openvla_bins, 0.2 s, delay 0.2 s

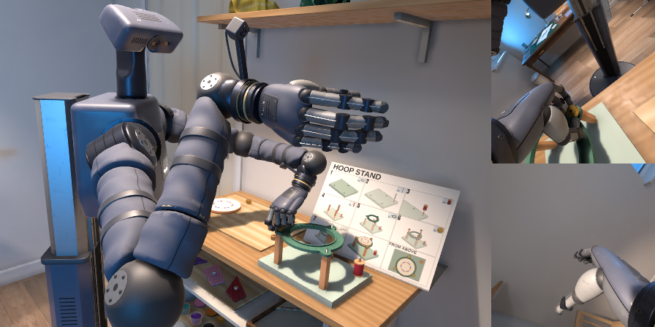R 151 -77 477, 100 4 -2, -3 33 -94, 96, tips 15 -12 123, 21 106 124, 4 106 125, -13 107 122, -28 104 102. L 103 197 1086, -4 96 27, 77 -14 62, 16, tips 18 -25 107, 18 -67 108, 6 -45 63, -10 -43 56, -22 -41 51. Base. Camera 600, 4 -96 -26

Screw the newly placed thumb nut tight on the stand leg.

128 128 128 128 128 128 255 128 128 128 128 128 128 128 128 128 128 128 128 128 128 128 129 128 129 132 53 106 49 128 128 128 128 128 128 128 128 130 128 128 130 129 129 131 128 128 128
